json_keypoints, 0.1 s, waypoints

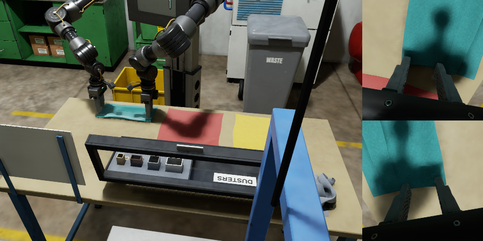R 467 -135 39, 7 3 -100, 93 35 7, 39. L 382 98 39, 7 3 -100, -93 -35 -7, 40. Base. Camera 1362 828 884, -70 -40 -60, -49 87 0
{"right": {"points": [458.6, -138.7, 159.0, 439.0, -145.6, 37.2, 494.2, -125.0, 41.5]}, "left": {"points": [373.6, 94.4, 158.9, 353.8, 88.0, 37.0, 409.6, 108.8, 41.5]}, "base": [0.0, 0.0, 0.000]}

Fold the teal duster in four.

{"right": {"points": [477.4, -131.9, 145.2, 449.7, -141.8, 25.1, 505.1, -121.1, 25.2]}, "left": {"points": [393.3, 102.2, 145.1, 365.0, 91.8, 25.2, 420.9, 112.6, 25.0]}, "base": [-0.2, 0.0, -0.001]}
